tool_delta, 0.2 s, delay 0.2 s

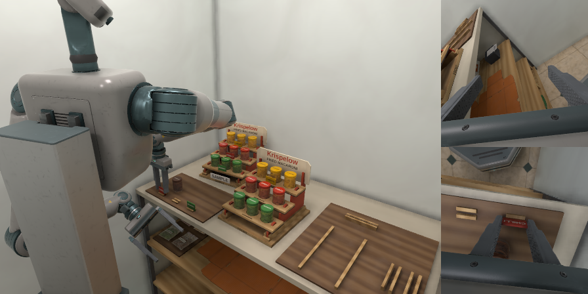R -294 707 1216, 0 100 -1, -75 0 66, 48. L -217 760 891, 77 44 -47, -64 50 -58, 128. Base. Camera 1629, -1 38 92, 100 2 0

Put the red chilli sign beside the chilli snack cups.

R500475461500500500492 B500500500
